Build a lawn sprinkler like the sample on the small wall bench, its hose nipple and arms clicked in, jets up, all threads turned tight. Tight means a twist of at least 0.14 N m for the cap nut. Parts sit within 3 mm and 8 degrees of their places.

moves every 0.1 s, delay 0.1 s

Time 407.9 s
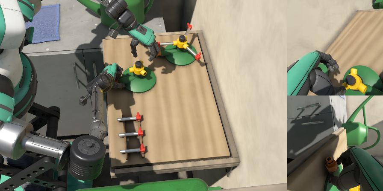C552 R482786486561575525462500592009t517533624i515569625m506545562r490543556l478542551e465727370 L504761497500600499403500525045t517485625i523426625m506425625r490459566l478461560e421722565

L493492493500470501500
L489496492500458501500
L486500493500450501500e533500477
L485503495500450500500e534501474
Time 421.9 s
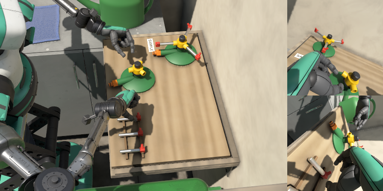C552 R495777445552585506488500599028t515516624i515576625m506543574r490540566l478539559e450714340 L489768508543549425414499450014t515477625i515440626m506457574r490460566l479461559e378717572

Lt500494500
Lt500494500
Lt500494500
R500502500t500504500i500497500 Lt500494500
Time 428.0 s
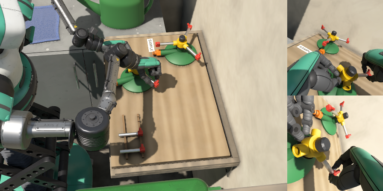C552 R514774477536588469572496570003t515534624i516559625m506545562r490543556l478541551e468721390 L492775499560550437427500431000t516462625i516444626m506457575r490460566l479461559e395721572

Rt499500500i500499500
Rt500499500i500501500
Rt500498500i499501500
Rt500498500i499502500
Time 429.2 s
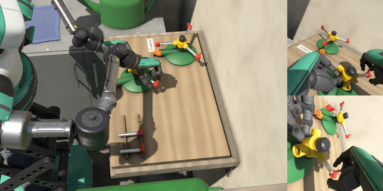C552 R514774477536588469572496570019t515523624i515571626m507543572r490541563l478540556e468721390 L492775499560550437427500431000t516462625i516444626m506457575r490460566l479461559e395721572

R509497492514501518500m500500502r500500502e499504479 L500500500500501501500
R514497485523501526500l501500502e497510466 L501499500
R517499479529500529500r500499501
R511502477531500529500
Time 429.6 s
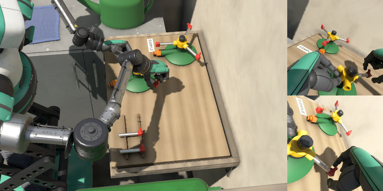C552 R516773474514598485573499568019t515523624i515571626m507543574r490541565l478540558e467723382 L492775499559550436427500432000t516462625i516444626m506457575r490460566l479461559e395721572

R500503477530500528500
R493502483524500522500
R492501490516500513500
R494500497508500506500
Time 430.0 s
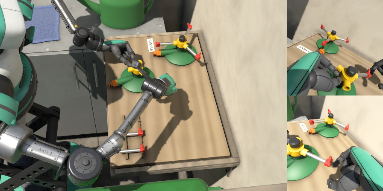C552 R516774466474592529573499568019t515523624i515571626m507543574r490540566l479540559e462735368 L492775499559550436427500432000t516462625i516444626m506457575r490460566l479461559e395721572

hold
R499500501500500501500
hold
hold
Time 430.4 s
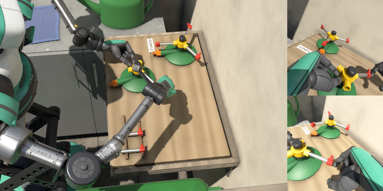C552 R514774466470590532573499568019t515523624i515571626m507543574r490540566l479540559e461737366 L492775499559550436427500432000t516462625i516444626m506457575r490460566l479461559e395721572

R498500502 L500500499500501500500
R496499504 L500500498
R495499505 L501500497
R494498506 L502500496
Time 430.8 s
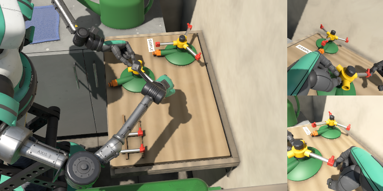C552 R513774467470590532573499568019t515523624i515571626m507543574r490540566l479540559e461737366 L492775499558550436426500433000t515462625i516444626m506457575r490460566l479461559e395721572

R493498507 L503500496
R491497509i501500500 L504499494t500500499
R489498511i501500500 L505499492
R488499513 L506499491
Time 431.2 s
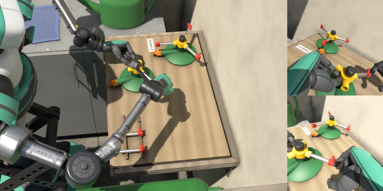C552 R513773468472591532574500567019t515523624i514571625m507543574r490540566l479540559e461737366 L493775499559551437427500432000t514463624i516444625m506457575r490460566l479461559e396721572

R488499513 Le514498498
Ri502499500
Ri502498500 L505499489t501496499i501504499m500500499
Lt501494498i501507498m500500497r500500498l500500498
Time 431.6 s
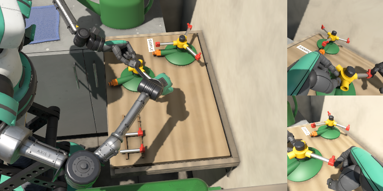C552 R513773468473591532575500566020t515523624i514572625m507543574r490540566l479540559e461736366 L493775499559551438428500431000t514463624i516444625m506457575r490460566l479461559e397720572

R490500512t501496500i503501500 L504499489m500500498
R493500507t500494500i503505500 L502500494t502497499i501504498l500500499
R498500501 L500500498t502502500i500499499m500500501r500500501l500500501
R502500496502497501500i504503501 L497498502t501505501i499494500m500500502l500500502
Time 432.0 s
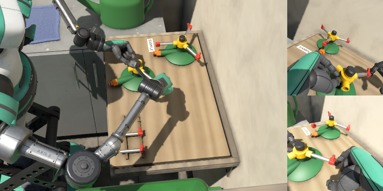C552 R512773468472590532575500566026t515519624i514577625m507543574r490540566l479540559e461736366 L493775500559551437427500432000t514462623i516445625m506457572r490460564l479461558e396720572

R506500494 L494497505t501506501
R511499500 L491495507t500504501i499494501
R513499510i498499500 L490494508500502500500i500498501
R506499516 L497494513500512500500
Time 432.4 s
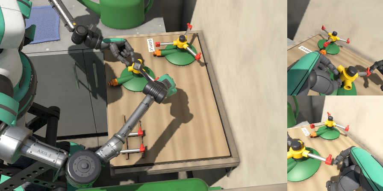C552 R516773468471590533573499568029t515517624i517579626m507543574r490540566l479540559e461737367 L490774501558550436426500433004t515467624i515439625m506456574r490460566l478461560e391720572

R495499515e504496507 L503494516500521500500
R485500503 L503495513500516499500
R477500489501500500500i500499500 L500496506
R467499479502500501500
